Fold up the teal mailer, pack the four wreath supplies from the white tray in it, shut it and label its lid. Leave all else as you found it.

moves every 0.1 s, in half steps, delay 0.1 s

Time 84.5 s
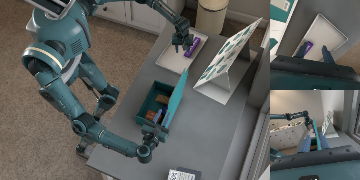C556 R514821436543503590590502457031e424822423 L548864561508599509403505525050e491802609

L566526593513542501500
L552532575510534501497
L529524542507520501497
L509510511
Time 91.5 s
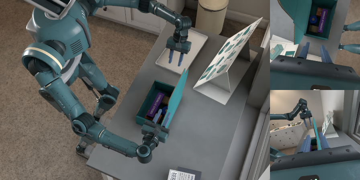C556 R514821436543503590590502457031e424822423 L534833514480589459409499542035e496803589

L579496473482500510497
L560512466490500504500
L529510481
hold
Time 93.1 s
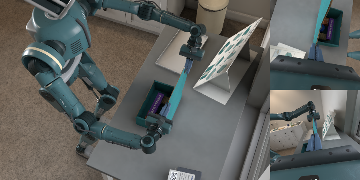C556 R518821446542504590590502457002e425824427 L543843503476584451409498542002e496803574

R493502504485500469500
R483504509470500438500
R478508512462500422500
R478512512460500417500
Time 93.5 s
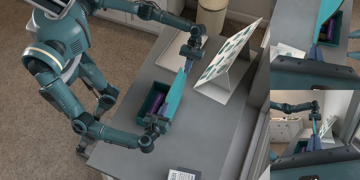C556 R515822448544503590583461461002e421829427 L543843503476584451410498543002e496803574

R482518510460500417500
R483522509460500417500
R487526507459500416500
R489530506457498417500
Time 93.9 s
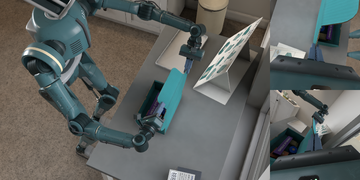C556 R511826450546501589535408483002e417835431 L542843503476584451410499543002e496803574

R494532503459498419500
R499534501459500419500
R503536500459500419500
R506538497459500422500
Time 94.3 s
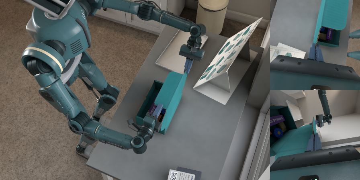C556 R510831450546498589474404511002e417838434 L542843503476584451410499543002e496803574

R510536496459500422500
R514536494459500422500
R520534491457500423500
R521532490460500426500
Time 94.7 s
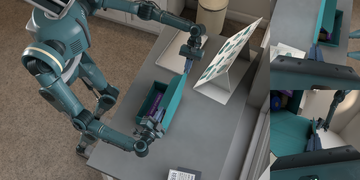C556 R513835449544495589425443534002e422835436 L543843503476584451409499542002e496803574

R514526494472500454500
R506520497487502488528
R496514502505502524500
R489510503519500552500e474516492
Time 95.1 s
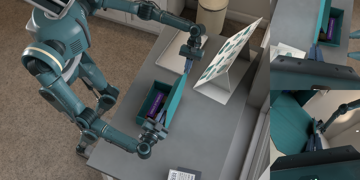C556 R514837449545496589425445536018e424835437 L542843503475584451409498542002e496803574

R483494489522500552500
R475492471516500541500
R471494447498498517500
R470496433477492495500
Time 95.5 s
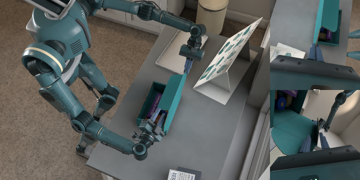C556 R509836443545500590439427531030e419835432 L542843503475584451410498543002e496803574

R480490440454482484500
R488486455437476484500
R492482462429474487500
R495482462429474487500
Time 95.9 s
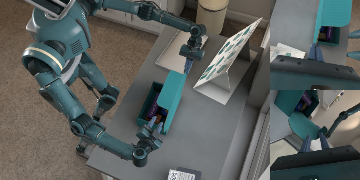C556 R505833432532534588426451546030e423822422 L542843503475584451410498543002e496803574

R501488467429474487500
R507496476429474487500
R515502487429474487500
R521508492432476487500
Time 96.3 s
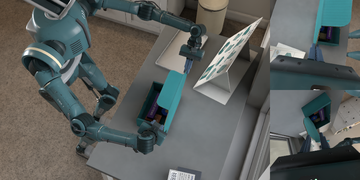C556 R506832426523574564413485548030e426812418 L542843503475584451410498543002e496803574

R517506497456484491500
R507502498484494496500
hold
R500502500
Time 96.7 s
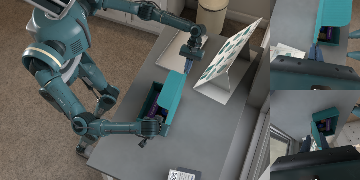C556 R508832426522584550410498543030e427811418 L542843503475584451410498543002e496803574

R501504501
R511514503501494499500
R524528507501488499500
R526536514
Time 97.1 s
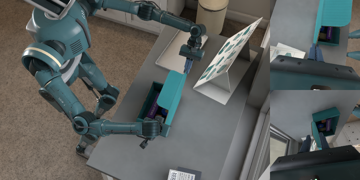C556 R511835427520584551408498539030e430810420 L542843503475584451410498543002e496803574

R516540521500496500480
R509534520
R506528514500500500474
R503516508
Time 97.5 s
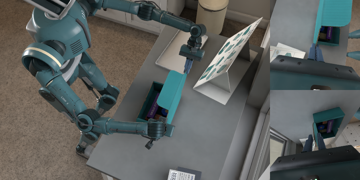C556 R513843431519584551407498537004e431812423 L542843503475584451410498543002e496803574

R502506504
hold
R501500501500504500500 L500506500500498500500
R496500504499522499500 L494506503500480500500e498516540
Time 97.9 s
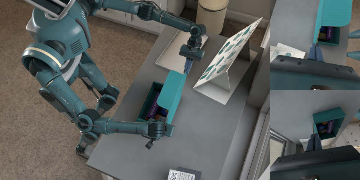C556 R513843431520584551408498538003e431813423 L542843503475584451409498542002e496803574

R486500509499544499500 L483506506500456500500
R480500515499560499500 L472506509500438500500
R479498519500570500500e428546483 L466506506499426501500
R481498523500576500500 L462506502500420503500
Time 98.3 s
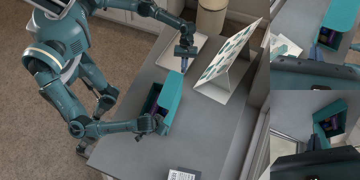C556 R509843434541584535436500577003e417823419 L537843504503584446400500493002e492811592

R481500526500578500500 L459508497500418503500
R484500529500580497500 L459508491500418500500
R488500530500580497500 L460510487497420500500
R492500531501576496500 L464510482496420499500
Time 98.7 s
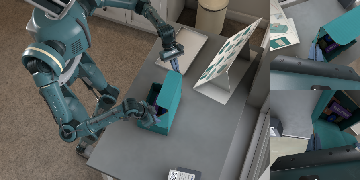C556 R506843440555583508483501599003e409831421 L530843503533582454418501442002e489817597

R494502530501572493500 L467512479497424497500
R495504528503566489500 L473514479494432494500
R496504524503558486500 L474516484493442493500
R493506521501544484500 L479518491490456490500
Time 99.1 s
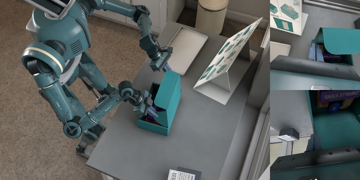C556 R505844446559578479533501594003e411839431 L524844499557578474458501409002e487823584

R489510517498530482500 L479520496488470486500
R482514513495514476500 L479524505490484479500
R479516510492504473500 L479528508488494475500
R476520510488498469500 L478532512488500472500
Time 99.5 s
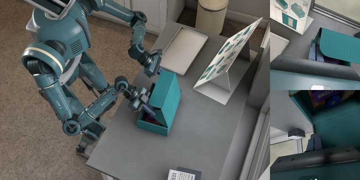C556 R501847449569565467545498589003e403844435 L519847499573564476470497405002e482830585

R475524509485496466500 L478536515488502466500
R476526508485496466500 L479538513488502466500
R479528508485496466500 L483538512489502468500e474522530
R483528506485496469500 L486538512491502469500e476518525
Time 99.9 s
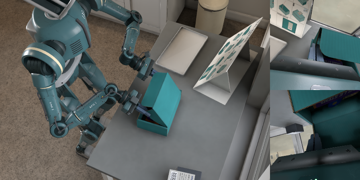C556 R496853450583540462543497590003e386848435 L514853501586539468467496406002e475835593

R486524506487494473500 L489534512492502473500e478516517
R492516506493496485500 L493524507495500485500
hold
R500500503501498499500 L501508501501498501500
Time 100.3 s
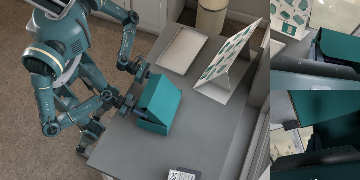C556 R494857451588526461541498591003e379849437 L512857502590525465465497406002e472838596

hold
hold
L500506503503500503518
L493504504
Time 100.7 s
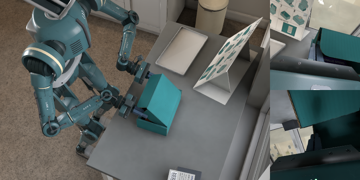C556 R494857451589526462540497592003e379849437 L512857502590526465465498407008e472838596

L465494516
L440482525503502503540
L450474529516516510540e508480541
L474468527530534518540e535444559
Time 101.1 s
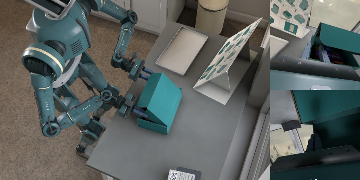C556 R494857452589526463539497592002e379849436 L503854507587531462460501408038e471837601

L492464528539546523537e550416570
L498462528544552526500e551398568
L499464530544552526500e546390558
L499464530543550525500
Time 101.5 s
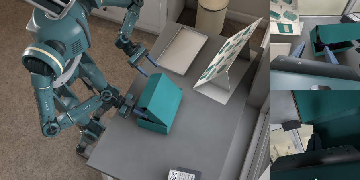C556 R494857451589526462540497592002e379849437 L502846513562559449429516432074e482817615

L500470517544550526500
L507478493544552529500
L512484470546554530500
L516488454549556530500
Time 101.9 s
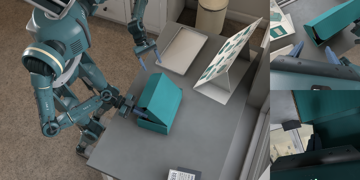C556 R494857451589526462540497592002e379849437 L504841511523588458404514475075e491799612

L517492444549558530500
L519490443549558530500
L517488447546554527500
L517488453540548525500
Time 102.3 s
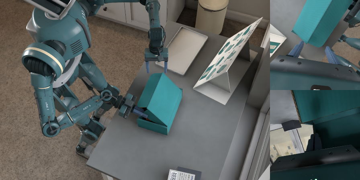C556 R494857451589526462540497592002e379849437 L508839500493599484401496514075e499791583

L517492456536542520500
L500510445526530514500
L482530432513516507500
L478546451506506503500
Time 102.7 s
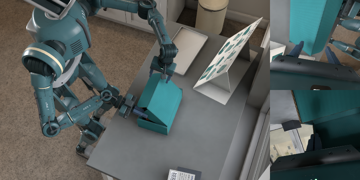C556 R494857451589526462540497592002e379849437 L506841487480598507409478535075e495788556

L483548478
R500500500 L491534495
hold
hold
